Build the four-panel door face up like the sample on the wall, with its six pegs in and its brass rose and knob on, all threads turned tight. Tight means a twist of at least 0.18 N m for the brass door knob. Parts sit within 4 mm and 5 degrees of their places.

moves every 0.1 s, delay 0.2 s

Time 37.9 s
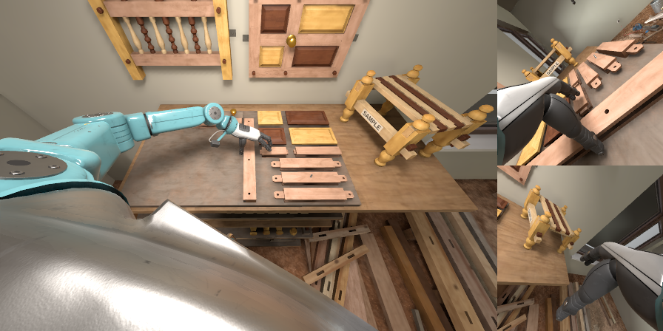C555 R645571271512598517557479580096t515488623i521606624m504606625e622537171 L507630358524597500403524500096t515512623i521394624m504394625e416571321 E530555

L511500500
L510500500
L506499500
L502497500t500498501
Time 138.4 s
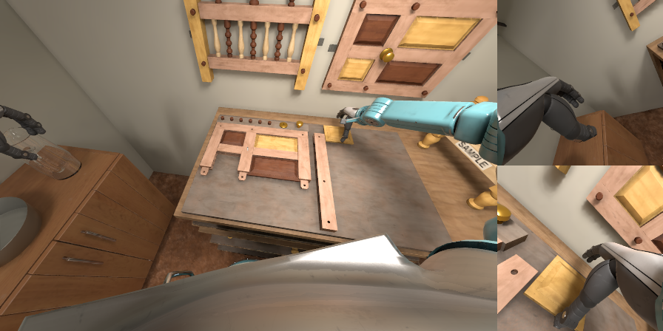C555 R602627388502599513516487598096t515479618i521614619m504616620e613547296 L376571315494598520529521406054t515488625i521419626m504418625e366537212 E489555

R500516500
R500510500
hold
Rt501500500
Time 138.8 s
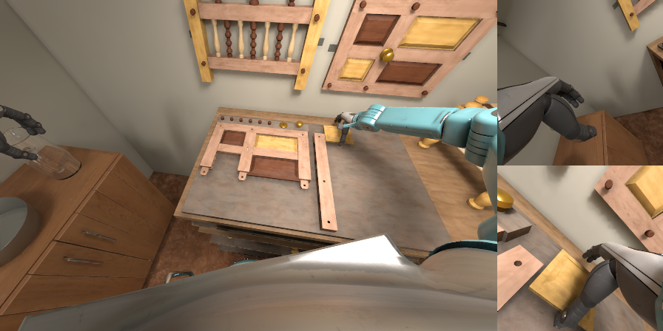C555 R603634388502599511516488598096t515479618i521614619m504616620e610551298 L376571315494598520529521406054t515488625i521419626m504418625e366537212 E489555

hold
Ri500493504m500491505
Ri500484505m500484503
Ri501484505m500483503
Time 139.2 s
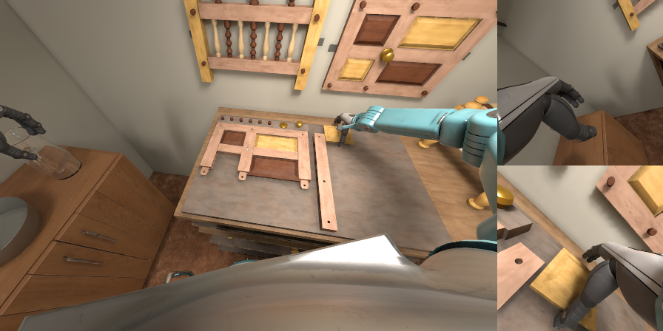C555 R603635388502599511516489598096t516479618i521614619m504615620e610551298 L376571315494598520529521406054t515488625i521419626m504418625e366537212 E489555

Ri501483504m499484502
Ri501483502m499488502
Ri500483501m500488501
Ri500483500m500488501
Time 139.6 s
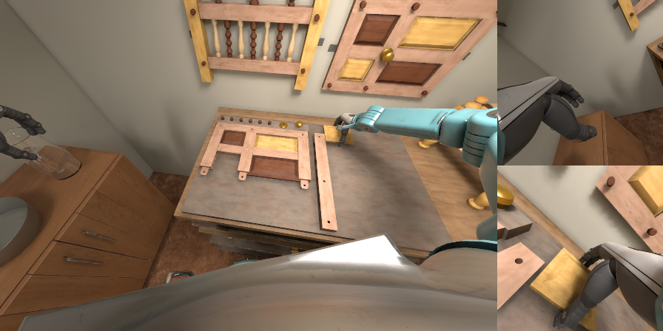C555 R603635388502599511516489598096t516479618i522595625m504596625e610551298 L376571315494598520529521406054t515488625i521419626m504418625e366537212 E489555

Ri500483500m501487501
Rm501487500
Ri499484499m501487499
Rm500488499
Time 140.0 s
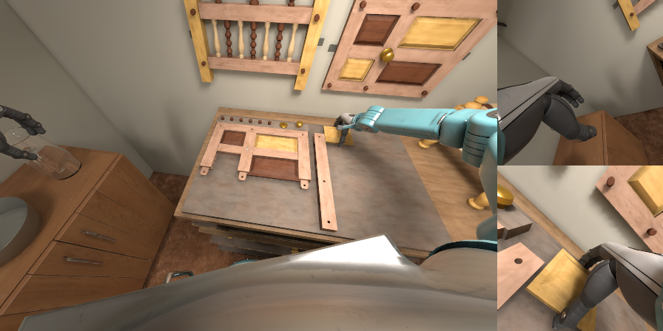C555 R603635388502599512516488598096t517477617i523588626m504589627e610551298 L376571315494598520529521406054t515488625i521419626m504418625e366537212 E489555

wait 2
R500493499
R499482499
R497468500e510480494
R493460497
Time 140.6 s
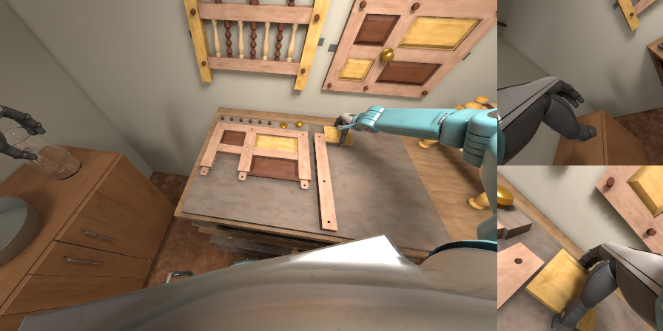C555 R603634388502599511516488598096t518477617i522587626m504587627e610551298 L376571315494598520529521406054t515488625i521419626m504418625e366537212 E489555

R480460490
R465467483
R454479479
R449490477
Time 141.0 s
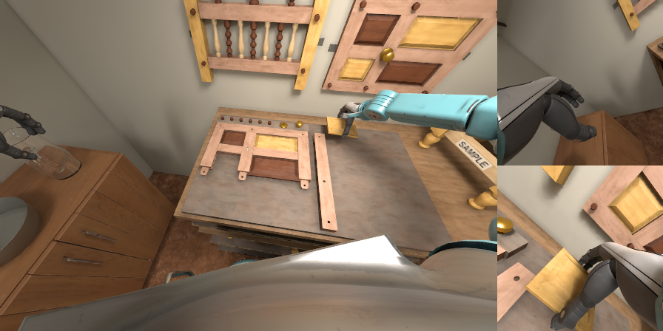C555 R597617385502599512516488598096t519476617i522587626m504587627e617542293 L376571315494598520529521406054t515488625i521419626m504418625e366536212 E489555

R448498475e495498506
R448500475
R448499475
R448500475
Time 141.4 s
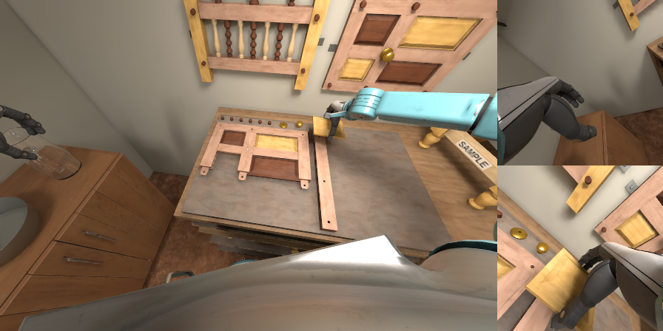C555 R576614375502599512516488598096t519476617i522587626m504587627e615541294 L376571315494598520529521406054t515488625i521419626m504418625e366537212 E489555

R448500475e481502518
R448500476e476502521
R448499476e472504522
R448500475e468506522
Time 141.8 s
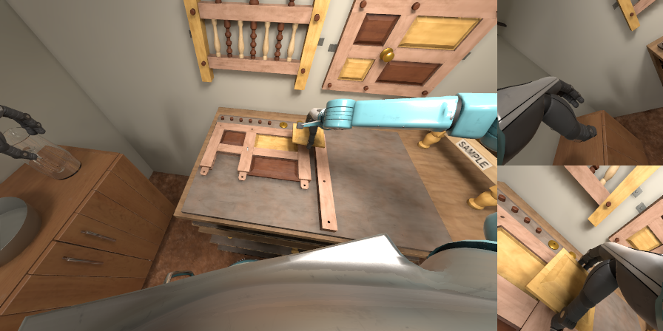C555 R553613364502599512516488598096t519476617i522587626m504587627e607543302 L376571315494598520529521406054t515488625i521419626m504418625e366537212 E489555

R448500475e464506522
R448500475e460507521
R448500475e456507520
R448500475e454508517
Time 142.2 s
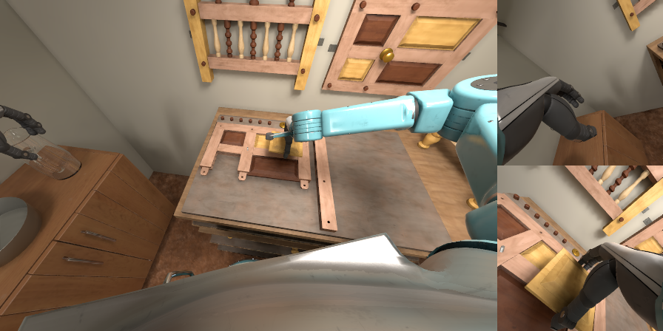C555 R531614354502599512516488598096t519476617i522587626m504587627e592546311 L376571315494598520529521406054t515488625i521419626m504418625e366536212 E489555

R448500475e451509514
R448499476e449509510
R448500475499500500500e448510506
R448500475e447510502
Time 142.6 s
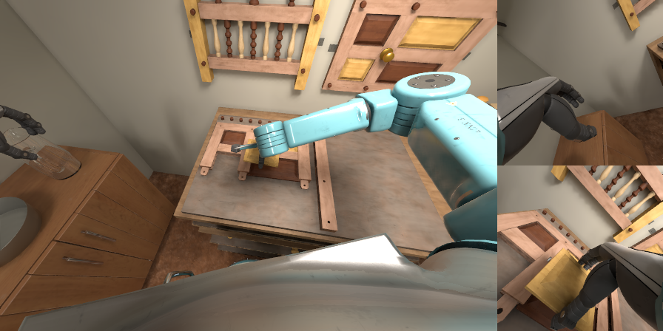C555 R512613344502599512516488598096t519476617i522587626m504587627e577548316 L376571315494598520529521406054t515488625i521419626m504418625e366536212 E489555

R449505476e447511498
R452511477e449515493
R462520482e459517490
R473527487e470518489
